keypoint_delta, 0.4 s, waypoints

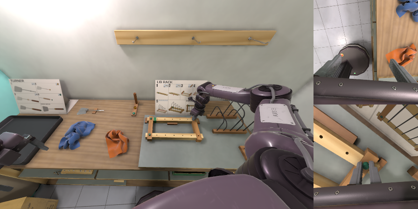R 295 651 505, 0 100 0, 77 0 64, 14. L -435 393 105, 0 100 0, 17 0 99, 110. Base. Camera 719, 0 70 71, 100 0 0

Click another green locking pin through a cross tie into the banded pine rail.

R500500500485500487516499512 L500500500 B500500500
